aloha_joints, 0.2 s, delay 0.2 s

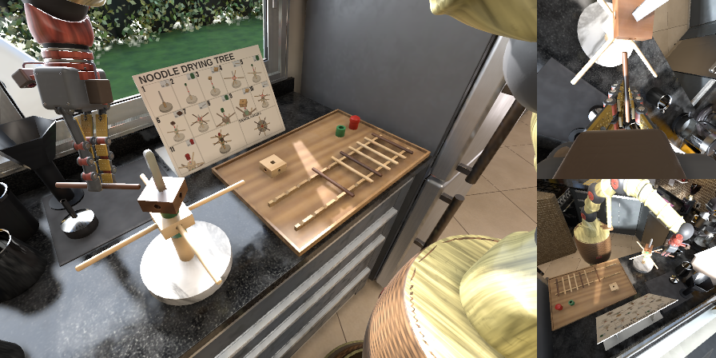R joints -31 34 15 60 21 79 154, 578 443 224, -30 22 -93, -73 58 37, 9. Torso joints 258. Camera 115 404 536, 61 -43 -67, -58 -81 -1
[-0.542, 0.602, 0.260, 1.052, 0.359, 1.382, 2.684, 0.07, 0.258]

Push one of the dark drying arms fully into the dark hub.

[-0.545, 0.543, 0.288, 1.119, 0.382, 1.322, 2.731, 0.00, 0.258]
